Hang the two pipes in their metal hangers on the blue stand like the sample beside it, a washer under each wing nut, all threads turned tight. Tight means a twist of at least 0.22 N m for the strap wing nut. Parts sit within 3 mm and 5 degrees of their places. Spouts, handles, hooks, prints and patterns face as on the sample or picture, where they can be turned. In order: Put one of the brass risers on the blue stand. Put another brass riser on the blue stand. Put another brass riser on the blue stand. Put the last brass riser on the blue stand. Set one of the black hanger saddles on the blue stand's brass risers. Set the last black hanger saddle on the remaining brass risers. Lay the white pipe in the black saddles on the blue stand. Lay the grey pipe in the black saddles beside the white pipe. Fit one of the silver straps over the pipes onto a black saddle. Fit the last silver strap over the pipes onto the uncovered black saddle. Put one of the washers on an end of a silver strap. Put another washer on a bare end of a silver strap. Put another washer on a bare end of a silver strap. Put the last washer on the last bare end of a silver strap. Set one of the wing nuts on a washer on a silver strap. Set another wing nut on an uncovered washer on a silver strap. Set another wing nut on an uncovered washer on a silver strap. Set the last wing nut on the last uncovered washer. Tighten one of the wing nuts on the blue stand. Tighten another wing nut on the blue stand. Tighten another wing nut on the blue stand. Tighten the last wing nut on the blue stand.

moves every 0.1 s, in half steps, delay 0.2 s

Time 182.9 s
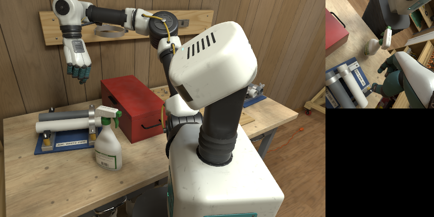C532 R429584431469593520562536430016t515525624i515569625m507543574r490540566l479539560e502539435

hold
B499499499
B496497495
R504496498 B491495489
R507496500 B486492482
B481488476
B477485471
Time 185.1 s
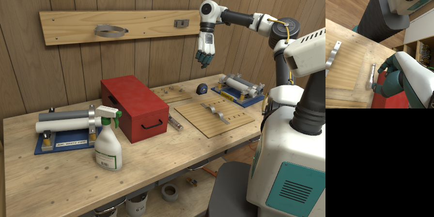C532 R555584494482593533520536409016t515525624i515569625m507543574r490540566l479539560e620539462

B470482463
B474485468
B478487473
B483490478
B488492484
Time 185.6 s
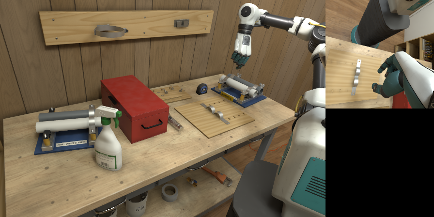C532 R596584500487593535506536407016t515525624i515569625m507543574r490540566l479539560e656539459

B493495490
hold
hold
hold
hold
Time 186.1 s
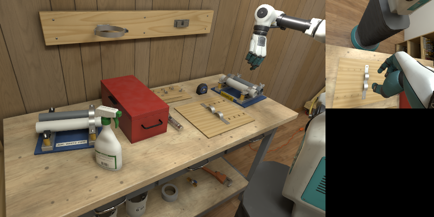C532 R611584500489593536501536407016t515525624i515569625m507543574r490540566l479539560e668539456

hold
hold
hold
hold
hold
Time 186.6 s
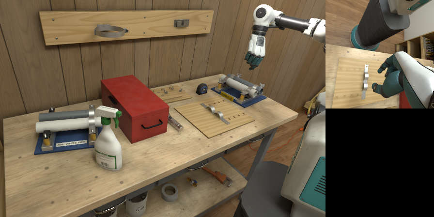C532 R610584501489593535501536407016t515525624i515569625m507543574r490540566l479539560e668539457

R491504499496508502500
R481514504491520503500
R467532510484536506500
R455550514479546510500
R447568516475556510500
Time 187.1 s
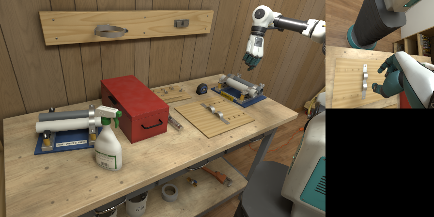C532 R607586501490594533493532406016t515525624i515569625m507543574r490540566l479539560e667540457

R443584518473562509500
R440598519474566507500
R443608518475564505500
R447616516477560502500
R454620513481554500500
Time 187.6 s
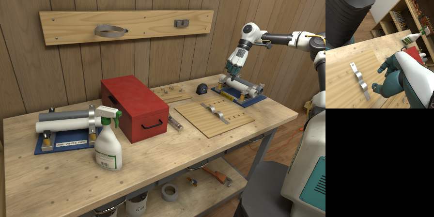C532 R595605506496599515447511416016t515525624i515569625m507543574r490540566l479539560e661548465

R460624510486546500500
R469624508490536501500
R478616505493526500500
R486604500496516500500
R492580497
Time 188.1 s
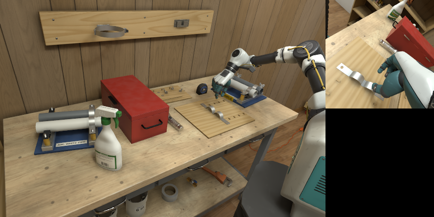C532 R585635509500600501419501442016t515525624i515569625m507543574r490540566l479539560e655559472

R497554498500504500500
R499526497502502501500
hold
hold
hold
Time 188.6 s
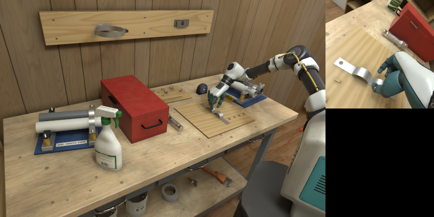C532 R583651509500600500415500447016t515525624i515569625m507543574r490540566l479539560e649565475

R504514498500502500500
R506530499500504500500
R506540499
R504532498
R502518497
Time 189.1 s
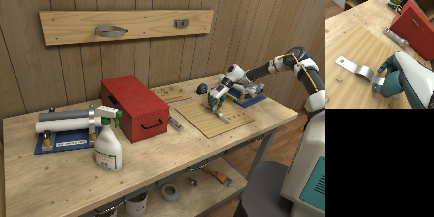C532 R584655509500600500415500448016t515525624i515569625m507543574r490540566l479539560e649566475

hold
Ri500499500
Rt500506500i500495500
Rt500512500i500489500
Rt500508500i500492500
